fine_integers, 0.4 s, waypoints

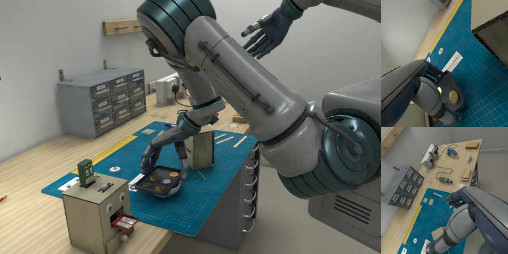R 503 -95 356, 41 76 -51, 57 -65 -50, 93, tips 15 -10 122, 21 103 119, 4 105 123, -13 105 119, -28 101 98. L 489 205 44, -16 24 -96, -88 -47 3, 86, tips 15 3 123, 21 -99 121, 4 -98 123, -13 -97 119, -28 -94 102. Camera -146 610 453, 74 -57 -35, -62 -79 -1
50274,-9455,35588,-21685,-5003,-8374,9310,1482,-971,12204,2128,10338,11906,393,10506,12291,-1256,10535,11947,-2838,10149,9843,48904,20493,4444,-25600,15387,4062,8620,1515,302,12252,2100,-9886,12052,406,-9751,12312,-1258,-9656,11929,-2825,-9426,10222

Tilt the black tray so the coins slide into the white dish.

50290,-9443,35577,-21687,-5003,-8371,9310,1481,-970,12204,2128,10337,11907,393,10506,12291,-1256,10535,11947,-2838,10148,9843,48904,20493,5244,-25796,15209,4041,7044,1707,-3242,12024,2085,-8071,12354,402,-8745,12313,-1253,-9079,12036,-2828,-9456,10212
